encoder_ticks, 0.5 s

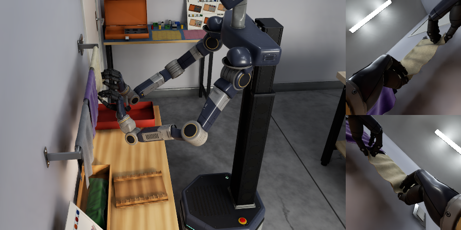R joints 23 47 -77 46 -139 -75 148, 665 -86 273, 91 17 38, -42 39 82, 9, tips 15 34 124, 21 61 125, 4 56 125, -12 53 122, -28 61 110. L joints 27 48 -80 48 -138 -75 149, 661 95 279, 91 -19 38, 42 38 -82, 4, tips 15 -37 125, 21 -57 126, 4 -54 126, -13 -57 121, -28 -53 109. Torso joints 593. Base. Camera 511 1484 1057, -11 -83 -54, -99 12 1
2313,2582,1173,2567,472,1192,3729,9,15,34,124,21,61,125,4,56,125,-12,53,122,-28,61,110,2352,2591,1139,2598,480,1200,3739,4,15,-37,125,21,-57,126,4,-54,126,-13,-57,121,-28,-53,109,593,0,0,2048

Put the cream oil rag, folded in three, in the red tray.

2313,2582,1173,2567,472,1193,3729,0,15,43,124,21,56,125,4,47,125,-12,47,122,-28,49,109,2351,2591,1139,2597,480,1200,3739,0,15,-45,124,21,-47,124,4,-46,125,-13,-48,121,-28,-50,109,593,0,0,2048
